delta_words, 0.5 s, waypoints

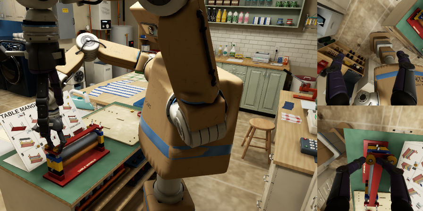R -408 543 820, 0 100 0, -90 0 43, 22, tips 0 -18 147, 0 20 148. L -215 205 439, 0 100 0, -20 0 98, 126, tips 0 75 146, 0 -74 147. Base. Camera 725, 2 38 93, 100 -4 0

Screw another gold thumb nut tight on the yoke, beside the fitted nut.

R left 1 down 1 cw 51 close 16t500512494i500482492 L right 0 B501501500
